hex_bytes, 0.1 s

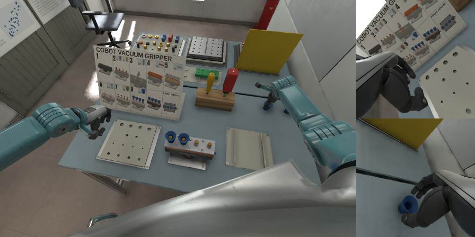R 461 628 518, 0 100 0, 73 1 69, 49, tips 15 15 124, 24 79 125, 6 79 125. L -280 535 324, 0 100 0, -18 0 -98, 14, tips 17 -26 106, 17 -68 108, 6 -44 74. Base. Head -17 56. Camera 674, 0 83 56, 100 0 0

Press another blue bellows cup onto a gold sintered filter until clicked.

8028028188008008009158018188008007EB8008007EB800800800800800800800D9C800800800800800800800800800800800800800800
